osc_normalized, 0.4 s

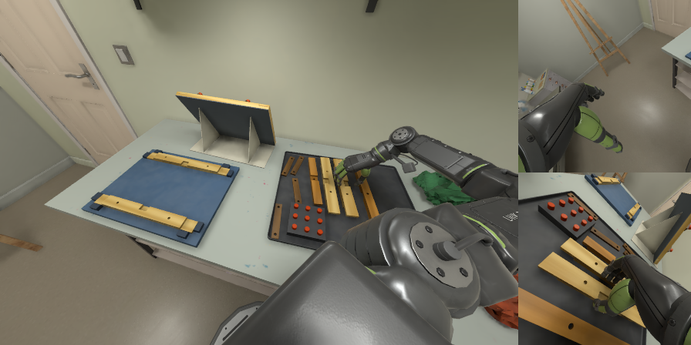R 216 -594 51, -1 0 -100, 72 69 -1, 48, tips 15 15 125, 21 78 126, 4 78 125, -12 78 122, -28 80 109. L 296 448 422, 0 0 -100, -82 -57 0, 96, tips 15 12 123, 21 -106 124, 4 -106 125, -13 -107 122, -28 -104 102. Base. Head -38 45. Camera 82 -51 549, 55 -44 -71, -62 -78 0

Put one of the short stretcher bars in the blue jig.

[-0.034, -0.028, -0.115, 0.000, 0.000, 0.000, 0.02, 0.000, 0.000, 0.000, 0.000, 0.000, 0.000, 0.000, 0.000, 0.000, 0.000, 0.000, 0.000, 0.000, 0.000, 0.000, 0.000, 0.000, 0.000, 0.000, 0.000, 0.000, -1.00, 0.000, 0.000, 0.000, 0.000, 0.000, 0.000, 0.000, 0.000, 0.000, 0.000, 0.000, 0.000, 0.000, 0.000, 0.000, 0.000, 0.000, 0.000, 0.000, 0.000]
